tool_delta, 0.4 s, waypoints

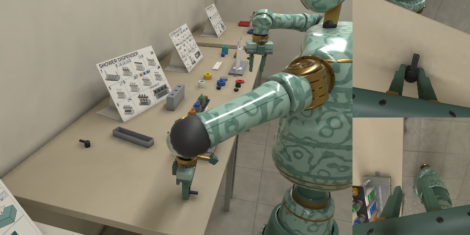R 355 460 1397, -1 100 1, 100 1 -2, 37. L 35 716 866, 1 100 0, -20 0 -98, 23. Base. Camera 730, 0 45 89, 100 0 0

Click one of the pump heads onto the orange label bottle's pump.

R500500500 L496457454500500502477
